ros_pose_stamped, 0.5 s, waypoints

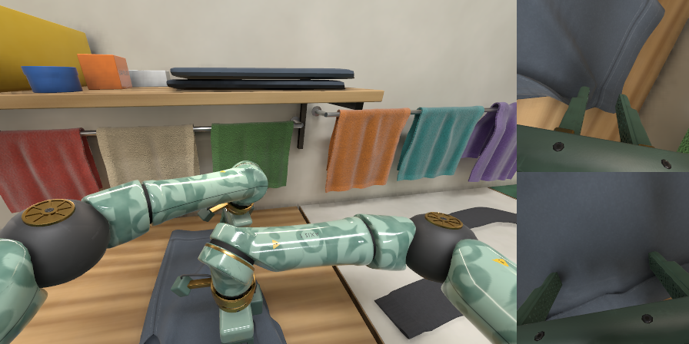R 470 13 22, 0 1 -100, 100 9 0, 110. L 711 42 76, 37 29 -88, 85 29 45, 35. Base. Head -5 25. Camera 252 -8 459, 90 -8 -42, -9 -100 0
right_pose: {position: {x: 0.4697, y: 0.0133, z: 0.0217}, orientation: {x: -0.674, y: -0.739, z: -0.003, w: 0.004}}
right_gripper: {position: 0.1097}
left_pose: {position: {x: 0.7110, y: 0.0420, z: 0.0759}, orientation: {x: 0.551, y: 0.798, z: 0.232, w: 0.073}}
left_gripper: {position: 0.0345}
base: {forward: 0.0000, left: 0.0000, turn_left: 0.000}
head: {pan: -0.088, tilt: 0.437}

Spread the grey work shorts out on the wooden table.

right_pose: {position: {x: 0.4730, y: -0.0249, z: 0.0215}, orientation: {x: -0.672, y: -0.740, z: -0.002, w: 0.001}}
left_pose: {position: {x: 0.7109, y: 0.0418, z: 0.0759}, orientation: {x: 0.551, y: 0.798, z: 0.233, w: 0.073}}
base: {forward: 0.0000, left: 0.0001, turn_left: 0.000}
